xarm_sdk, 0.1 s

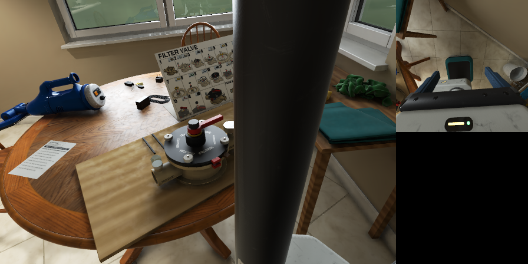R 436 -72 317, 0 0 -100, 1 -100 0, 110. Base. Camera -187 73 529, 45 69 -57, 79 -60 -10
arm.set_servo_cartesian([436.0, -72.3, 316.7, -179.9, -0.2, 0.5])
arm.set_gripper_position(850)
base.move(0.0, 0.0, 0.0)

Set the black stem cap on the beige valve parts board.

arm.set_servo_cartesian([438.2, -70.5, 315.4, -180.0, -0.1, 0.5])
base.move(22.0, -4.4, 8.0)
